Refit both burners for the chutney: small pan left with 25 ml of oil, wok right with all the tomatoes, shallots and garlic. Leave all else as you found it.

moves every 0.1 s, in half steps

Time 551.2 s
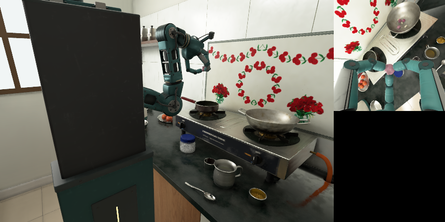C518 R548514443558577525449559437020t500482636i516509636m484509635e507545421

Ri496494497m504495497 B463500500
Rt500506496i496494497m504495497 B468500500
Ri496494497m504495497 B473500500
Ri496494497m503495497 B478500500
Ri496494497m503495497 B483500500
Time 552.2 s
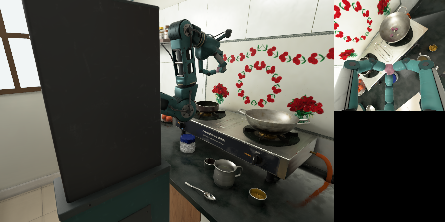C518 R558514430558577525449559437020t500482636i516509636m484509635e518545405

Ri496494497m503494497
Ri496494497m503494497
Ri496494497m503494497
Ri496494497m503494497
Ri496494497m503494497
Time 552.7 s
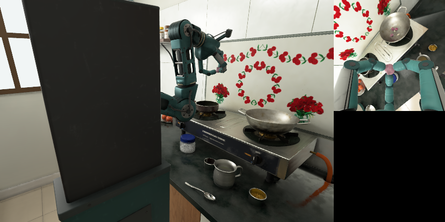C518 R559514430558577525449559437020t500482636i516509636m484509635e518545405

Ri496494497m503494497
Ri496494498m503494498
R510508499i496494498m503494498
R525520500501502502500i496494497m503494498
R545536498i496494496m503494497
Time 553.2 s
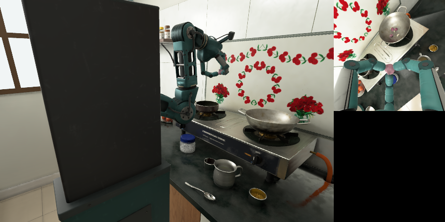C518 R562516430558578525448558437020t500482636i516509637m484509635e518547404

R564550497502504501500i496493496m503494497
R574560499502504501500i496494497m503494497
R578562497502506501500i496494497m503494497
R578560497502506501500i496494497m503494497
R578560497502504501500i496494497m503494497
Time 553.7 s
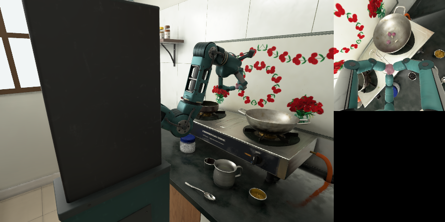C518 R582532429557579523444558440020t500482636i516509636m484509635e515557397

R578560497502504501500i496494497m503494497
R578562497502506501500i496494497m503494497
R574558499502504501500i496494497m503494497
R564550499502504501500i496494497m503494498
R549538499i496494497m503494498
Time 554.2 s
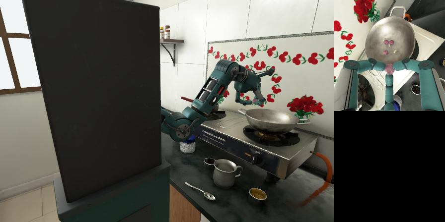C518 R601547429555580522440557444020t500482636i516509636m484509635e515559393

R537528498i496494497m503494498
R527518499501502498500i496494497m503494497
R516510500i496494497m503494497
R506504500i496494497m503494497
R502502501500500500500t500505496i496494497m503494497
